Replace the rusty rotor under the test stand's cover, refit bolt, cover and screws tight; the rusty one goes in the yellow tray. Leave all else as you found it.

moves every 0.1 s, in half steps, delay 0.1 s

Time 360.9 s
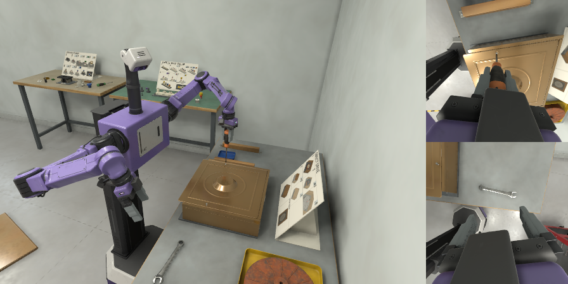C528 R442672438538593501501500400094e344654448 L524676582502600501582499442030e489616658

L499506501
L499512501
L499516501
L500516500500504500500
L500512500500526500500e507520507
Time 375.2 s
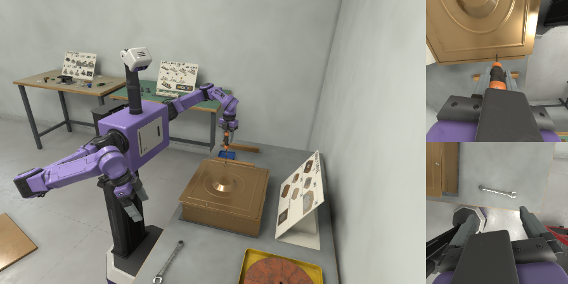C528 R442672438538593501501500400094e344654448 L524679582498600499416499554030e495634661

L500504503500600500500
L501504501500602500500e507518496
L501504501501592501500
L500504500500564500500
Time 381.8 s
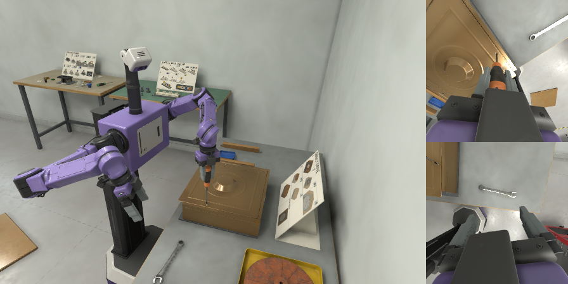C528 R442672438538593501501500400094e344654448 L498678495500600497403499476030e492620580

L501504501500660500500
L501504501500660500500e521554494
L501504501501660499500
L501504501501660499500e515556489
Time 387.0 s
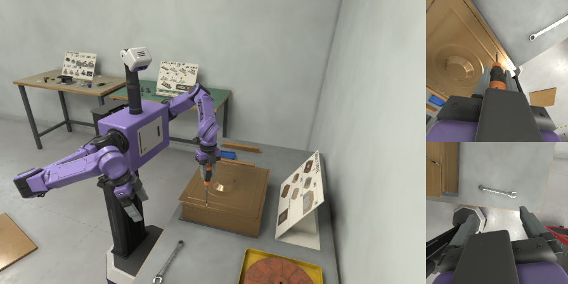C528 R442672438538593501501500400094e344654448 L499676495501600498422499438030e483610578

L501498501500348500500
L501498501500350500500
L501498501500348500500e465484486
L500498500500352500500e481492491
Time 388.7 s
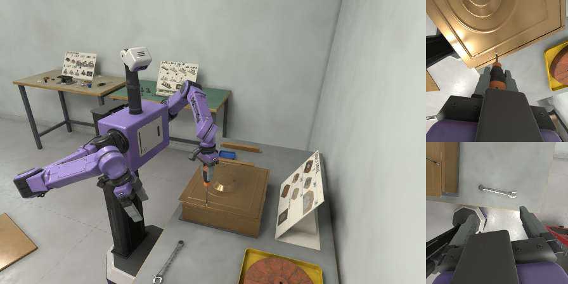C528 R442672438538593501501500400094e344654448 L499678495503600500560499420030e476606575

L500506500500558500500e524512508
L500504500500594500500
L501504499500622500500e542522516
L501504499500640500500
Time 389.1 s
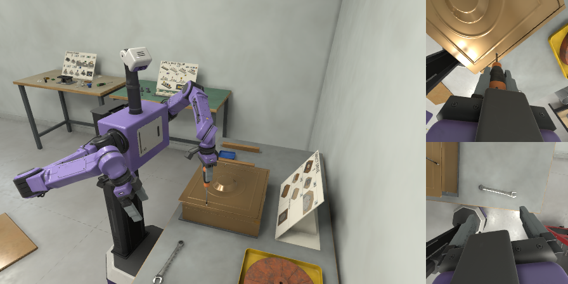C528 R441672438538593501501500400094e344654448 L498678495503600500532499405030e478607576

L501504499500648500500e549534518
L501504499500650500500
L501504499500652500500e546542515
L500504500500652500500
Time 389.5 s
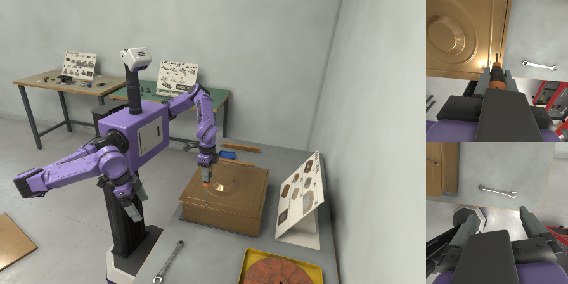C528 R442672438538593501501500400094e344654448 L498678495502600498455499411030e485612578

L500504500500652500500e542548510
L500504500500652500500
L500504500500652500500e535552503
L500504500500652500500
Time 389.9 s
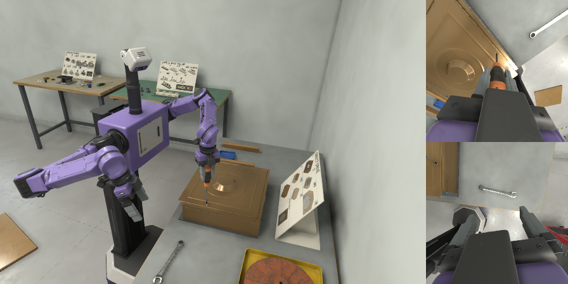C528 R442672438538593501501500400094e344654448 L498678495501600497404500472030e491618580

L501504501500652500500e528554498
L501504501500654500500
L501504501500654500500e520554495
L501504501501652499500
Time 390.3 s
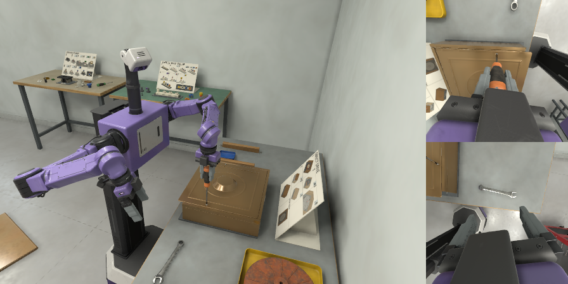C528 R442672438538593501501500400094e344654448 L498678495499600498414500551030e495626580

L501504501501652499500e512552489
L501504501501652499500
L501504501501652499500e506554486
L503504503500652500500
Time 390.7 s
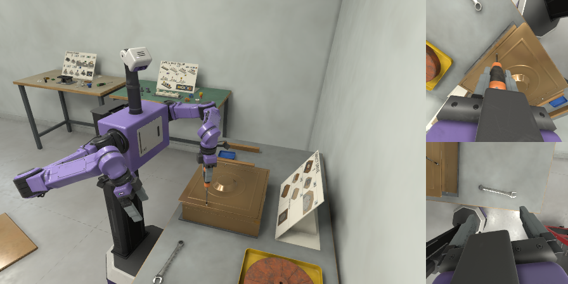C528 R442672438538593501501500400094e344654448 L498678495498600500479499598030e497633579

L503504503500652500500
L503504503500654500500e502546490
L501504501501654499500e498550486
L503504500501654499500
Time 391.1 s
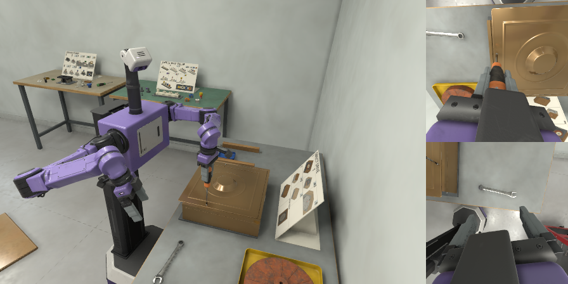C528 R442672438538593501501500400094e344654448 L498678495499600501557499582030e498640577

L503504500501652499500
L504504502501652499500e499526496
L504504502500652500500
L503504500501652499500
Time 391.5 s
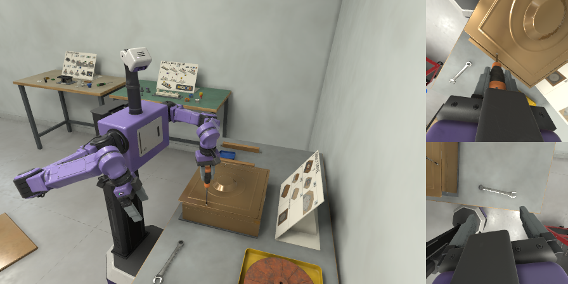C528 R442672438538593501501500400094e344654448 L498678495501600502599499514030e497646575

L503504500501650499500
L503504500501634499500
L503504500501612499500
L501496501500576500500
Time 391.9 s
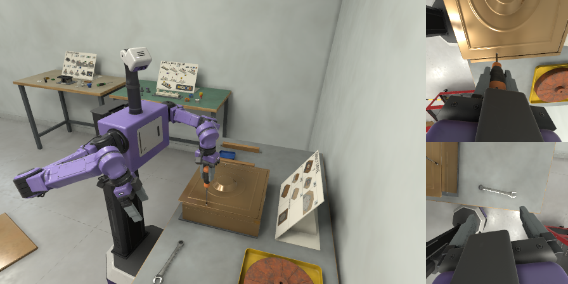C528 R442672438538593501501500400094e344654448 L498678495502600501580499441030e497651574

L501490501500538500500e496508496
L501486501500492500500e500492500
L500488500500450500500e501474501
L499492501500408500500e505464509
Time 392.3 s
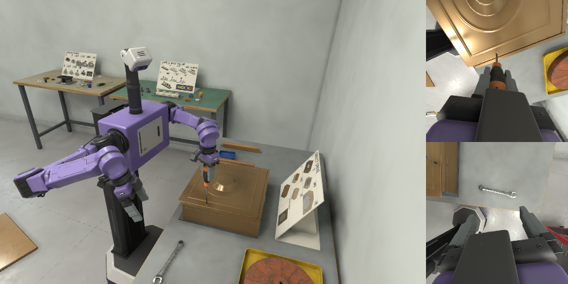C528 R442672438538593501501500400094e344654448 L499677495502600501572499430030e496651573

L499496501500378500500e505456509
L501498501500360500500
L500498500499354501500e504452510
L500498500497350500500
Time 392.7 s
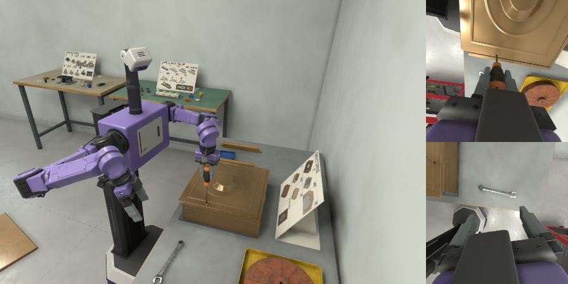C528 R442672438538593501501500400094e344654448 L499677495502600502598499482030e497646575

L499496501497348500500e502452511
L500498500500348500500
L500498500499348501500e497454508
L500498500499348501500
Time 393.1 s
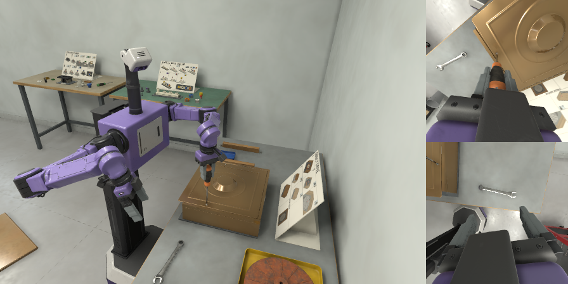C528 R442672438538593501501500400094e344654448 L498677495500600502573499568030e497637577

L500498500499348501500e495456513
L500498500500348500500
L500498500500348500500e490456509
L500498500500348500500
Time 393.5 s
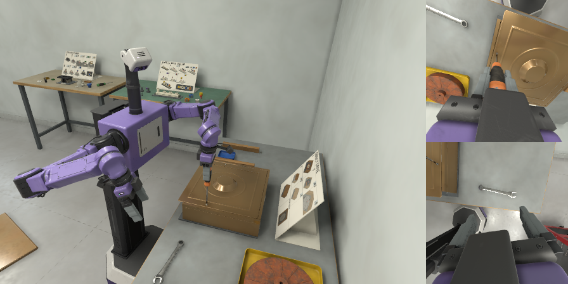C528 R442672438538593501501500400094e344654448 L498677495498600501510499600030e496631578

L500498500499350501500e487456509
L500498500499350501500
L501498501499348501500e481456506
L500496500499348501500
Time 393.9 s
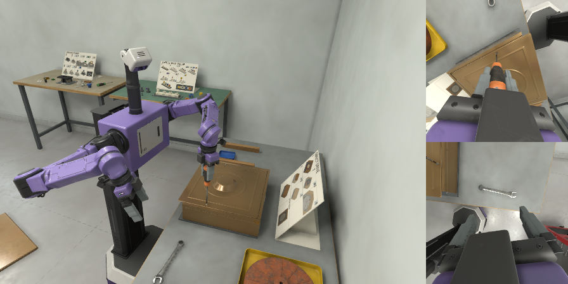C528 R442672438538593501501500400094e344654448 L498677495498600499434500575030e494624579

L500498500499348501500
L500498500499348501500e470456497
L500498500499348501500
L501498501499348501500e472466493
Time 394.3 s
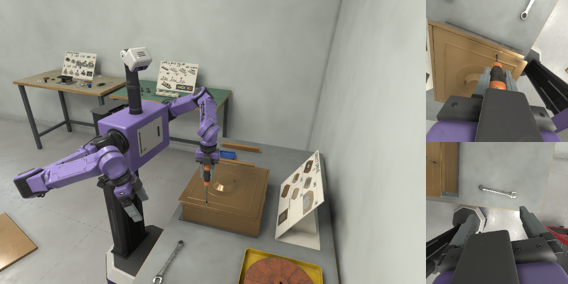C528 R442672438538593501501500400094e344654448 L498677495500600497400500502030e490616580

L503498500499348501500
L501498501499348501500e465468489
L501498501500348500500
L501498501500348500500
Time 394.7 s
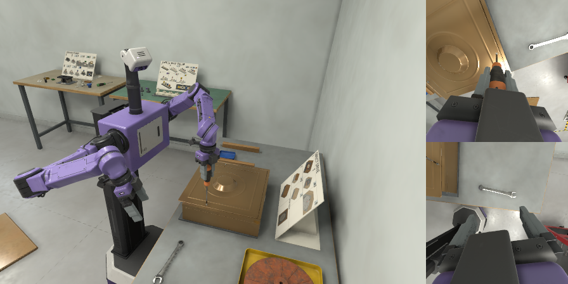C528 R442672438538593501501500400094e344654448 L499676495501600498431499427030e485611579

L500498500500348500500e454474482
L500498500499348501500
L501498501499352501500e472488487
L501498501499368501500e482496492
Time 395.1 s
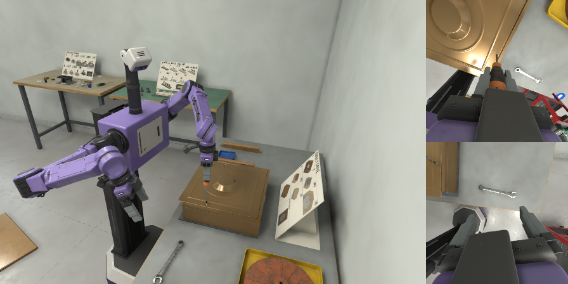C528 R442672438538593501501500400094e344654448 L499676495502600499507499400030e477606576

L501498501500390500500e494502497
L501498501500426500500
hold
hold
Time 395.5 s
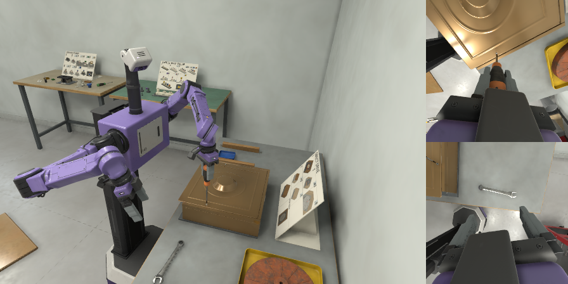C528 R442672438538593501501500400094e344654448 L499676495502600501561499421030e475606574

hold
hold
hold
L497506500
L497510500
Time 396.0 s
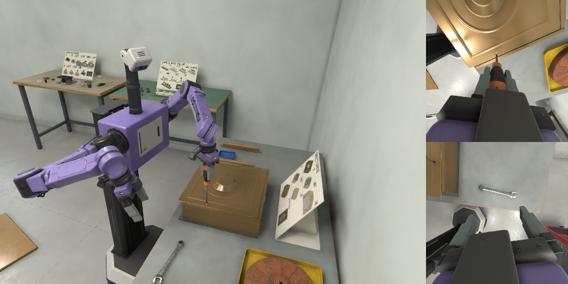C528 R442672438538593501501500400094e344654448 L499676495502600501563499422030e475606574

L497516500
L500516500500504500500
L500512500500526500500
L500506500500558500500e522510509
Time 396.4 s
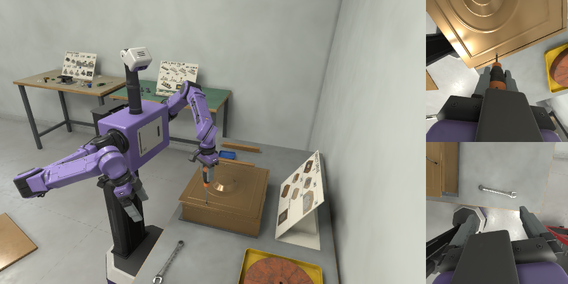C528 R442672438538593501501500400094e344654448 L499678495503600501562499421030e475606574

L500504500500594500500
L500504500500624500500
L501504499501642501500e550530519
L501504499501652501500
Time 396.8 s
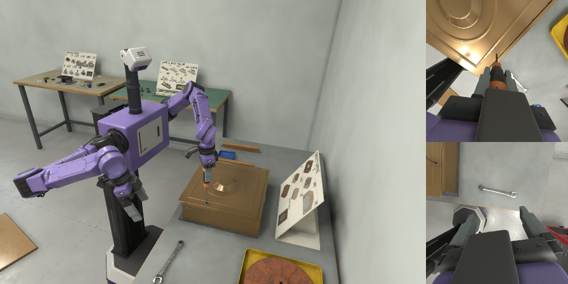C528 R441672438538593501501500400094e344654448 L498678495504600500516499401030e479608576

L501504499501654501500
L501504499500656503500e550542516
L500504500499654501500
L500504500500656500500e545548513
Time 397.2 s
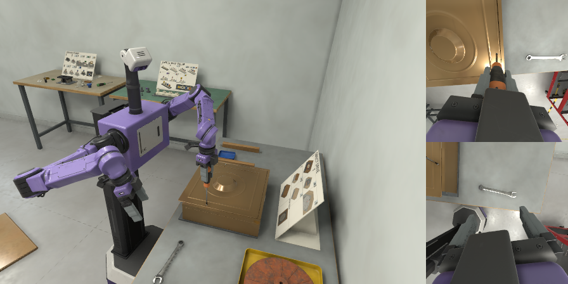C528 R442672438538593501501500400094e344654448 L498678495502600498438500421030e486613578

L500504500500656500500
L500504500501656501500
L501504501501656501500e532554503
L501504501501656501500
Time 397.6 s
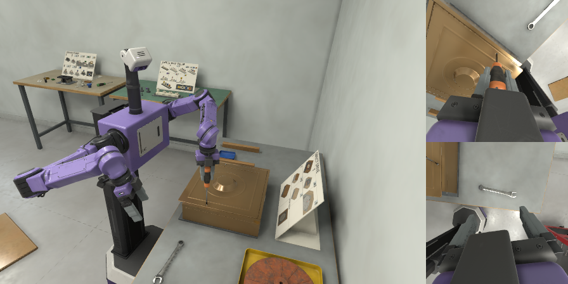C528 R442672438538593501501500400094e344654448 L498678495500600498400500494030e492620580

L501504501499656501500e527556500
L501504501500654503500
L501504501500654500500e517554495
L501504501500656500500
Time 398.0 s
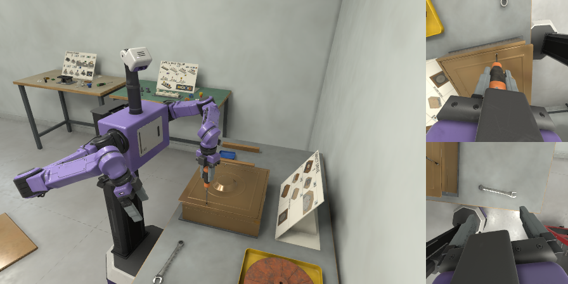C528 R442672438538593501501500400094e344654448 L498679495498600499428500570030e496627580

L501506501500656500500e510554491
L501506501500656500500
L501506501500656500500e506554492
L501506501500656500500
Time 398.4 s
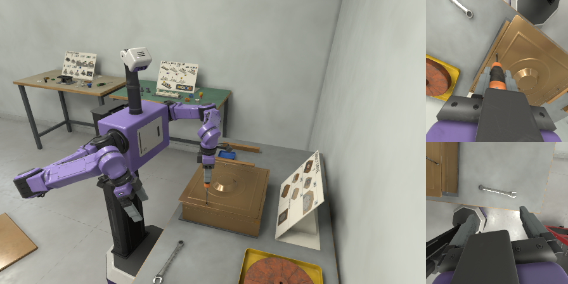C528 R442672438538593501501500400094e344654448 L498679495498600501515499599030e497637577

L501506501500656500500e502554487
L501506501500656500500
L501506501500656500500e498556486
L503506500500656500500e499540493
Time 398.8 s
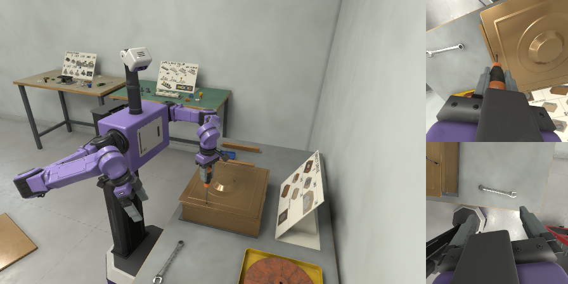C528 R442672438538593501501500400094e344654448 L498679495500600502577499563030e497642576

L503506500501656501500
L503506500500656500500e500526497
L503506500500656500500
L503506500500652500500
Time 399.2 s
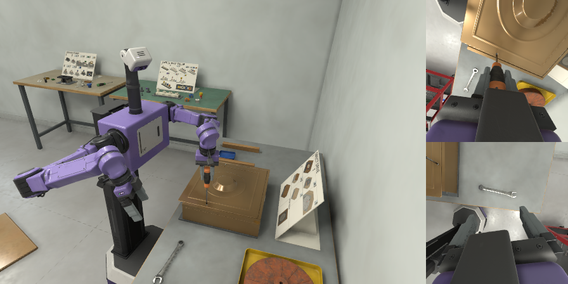C528 R442672438538593501501500400094e344654448 L498679495502600502599499485030e497647575

L503506500500636500500e493546490
L501504499500614500500
L500498500500578500500
L501490501500538500500
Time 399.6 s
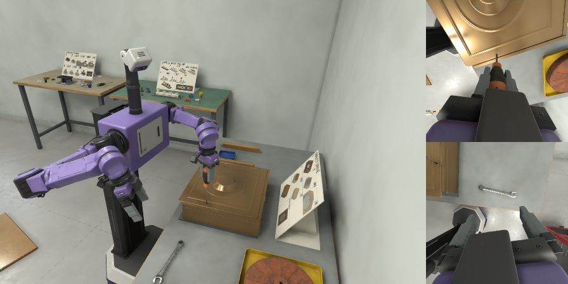C528 R442672438538593501501500400094e344654448 L498679495503600501565499424030e496653573

L501488501500492500500
L500488500500450500500
L499492501500408500500e505460506
L500496500499378501500e507460510
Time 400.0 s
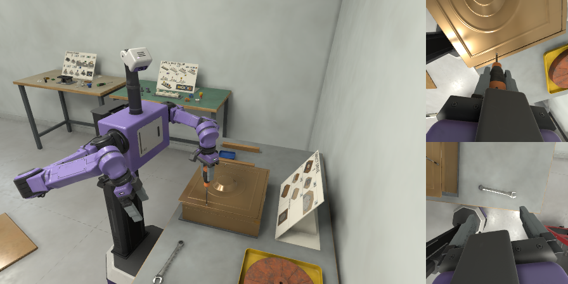C528 R442672438538593501501500400094e344654448 L498677495502600501568499427030e496652573

L501496501499360501500
L501498501499354501500
L499498501500350500500e502450514
L499498501500348500500
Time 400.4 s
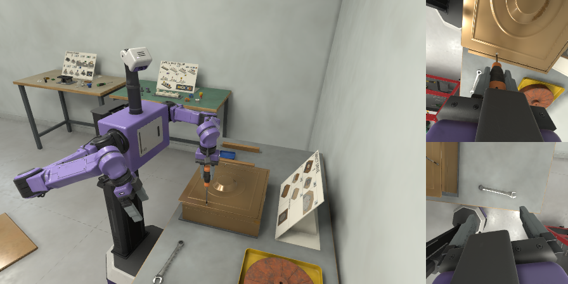C528 R442672438538593501501500400094e344654448 L498677495501600502600499492030e497645575

L500498500500348500500e498456510
L500498500500348500500
L500498500499348501500e497456511
L500498500500348500500
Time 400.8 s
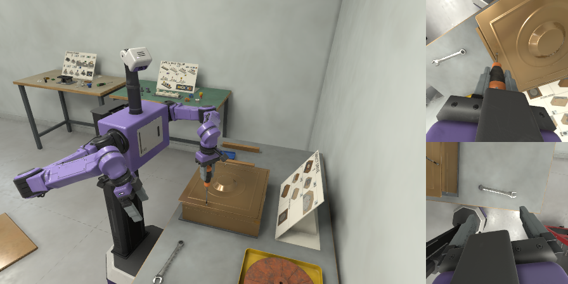C528 R442672438538593501501500400094e344654448 L498677495499600502573499568030e497637576

L500498500500348500500e493456510
L500496500500348500500
L500496500500348500500e491458511
L501498501500350500500
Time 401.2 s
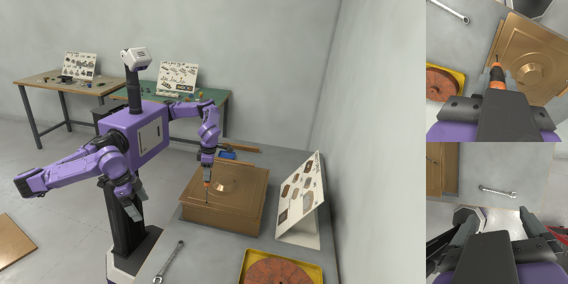C528 R442672438538593501501500400094e344654448 L498677495498600501489499599030e495628578

L501498501499350501500
L500498500499348501500e483454508
L500498500499348501500
L500498500500348500500
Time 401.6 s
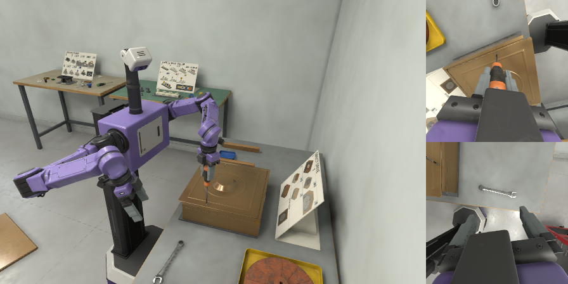C528 R442672438538593501501500400094e344654448 L498677495498600498426500567030e494623580

L500498500500348500500e470456500
L501498501500348500500
L501498501499348501500e472466496
L503498500499348501500
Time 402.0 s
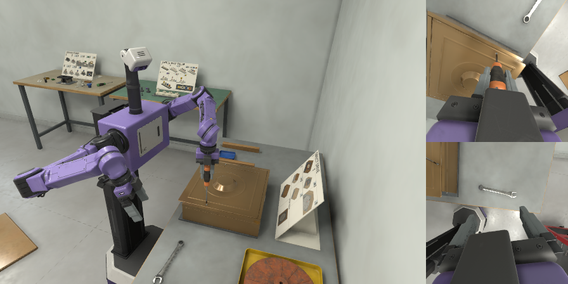C528 R442672438538593501501500400094e344654448 L498677495500600498400500491030e489615580

L503498500499348501500e465468491
L500498500500348500500
L501498501500348500500
L500498500500348500500e454472482
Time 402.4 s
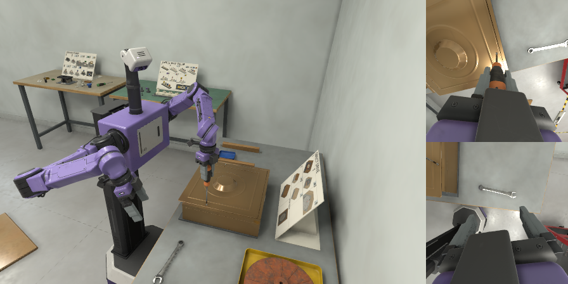C528 R442672438538593501501500400094e344654448 L498677495501600498439499421030e483610578

L501498501500348500500
L501498501499352501500e469488487
L501500501499368501500e482494492
L500500500497390500500e494500497
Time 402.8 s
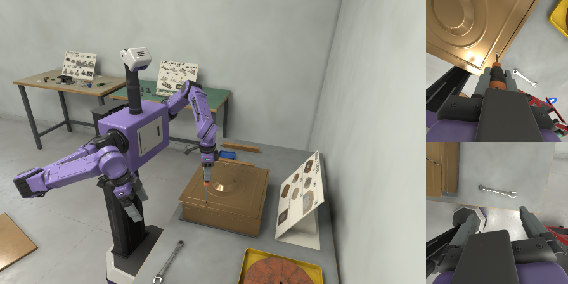C528 R442672438538593501501500400094e344654448 L498677495502600500525499403030e476606575

L501500501500426500500
hold
hold
L499498501500494500500
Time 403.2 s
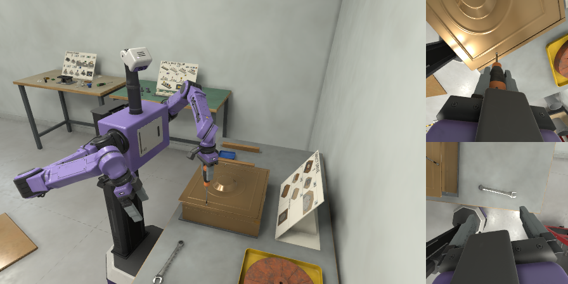C528 R442672438538593501501500400094e344654448 L499677495502600500553499415030e476606575

hold
hold
L500504500
L500510500
L500514500
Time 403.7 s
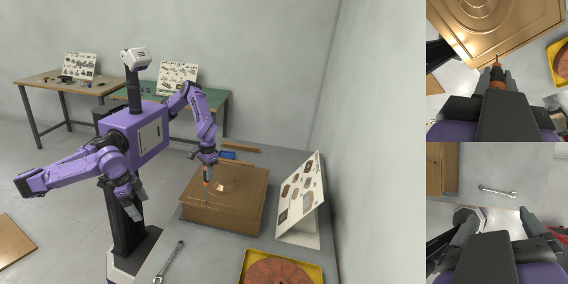C528 R442672438538593501501500400094e344654448 L499677495502600500555499416030e475606575

L500516500500506500500
L500512500500528500500
L500506500500558500500e524510508
L500504500500594500500
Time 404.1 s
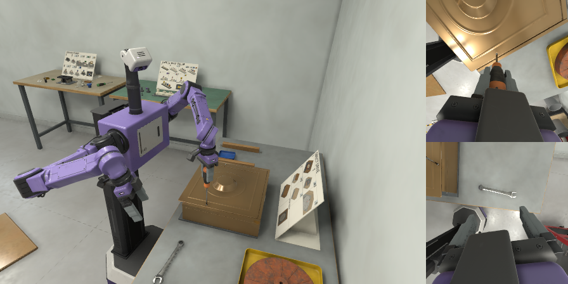C528 R442672438538593501501500400094e344654448 L499679495503600501551499414030e476607574

L501504499500622500500
L501504499501640501500e547528519
L501504499501648501500
L501504499500650500500e552540518
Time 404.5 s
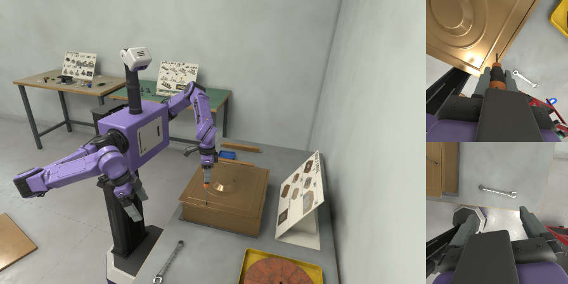C528 R442672438538593501501500400094e344654448 L498679495503600499497500400030e481609576

L500504500500652500500
L501504501500652500500
L501504501501652501500e542548510
L500504500501652501500
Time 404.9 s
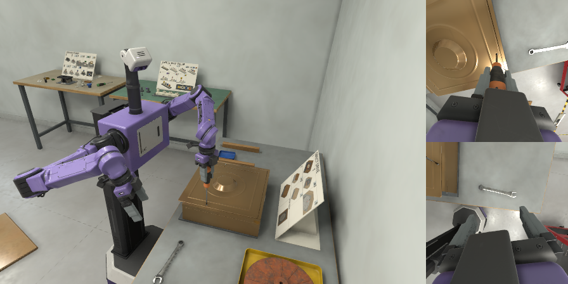C528 R442672438538593501501500400094e344654448 L498679495502600498425500434030e488615579

L500504500501652501500
L501504501501652501500e530552500
L501504501500652500500
L501504501500652500500e526556498
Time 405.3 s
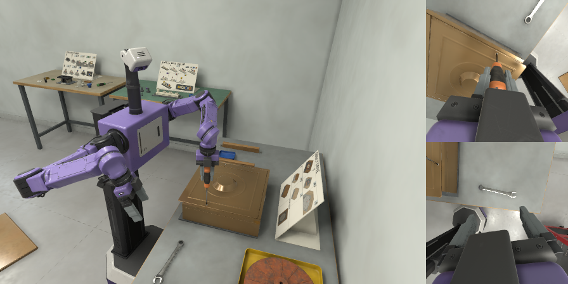C528 R442672438538593501501500400094e344654448 L498679495500600498400500510030e493622580

L501504501501652501500
L501504501501652501500
L501504501500652500500e513552491
L500504503500652500500
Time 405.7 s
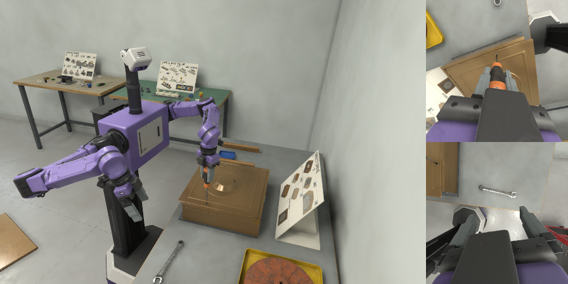C528 R442672438538593501501500400094e344654448 L498679495498600499439499579030e496629579

L503504503500652500500e509554489
L503504503501652501500
L503504503501652501500e503552492
L503504503500652500500
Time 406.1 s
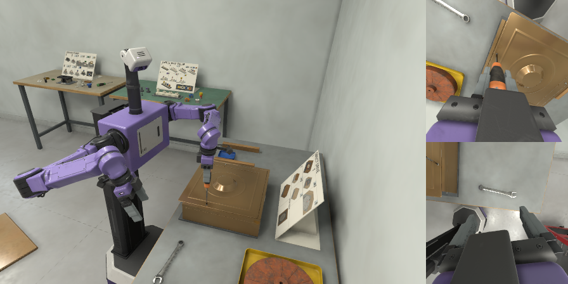C528 R442672438538593501501500400094e344654448 L498679495498600501517499599030e497637577

L503504503500652500500e500550489
L501504501500654500500
L503504500500654500500
L503504500500652500500
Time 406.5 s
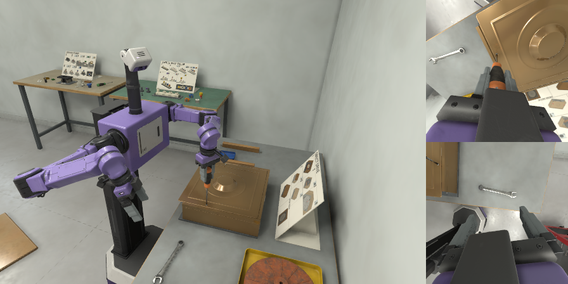C528 R442672438538593501501500400094e344654448 L498679495500600502583499555030e497644576

L503504500500652500500e499526496
L503504500500652500500
L501504501500650500500
L503504500501634499500
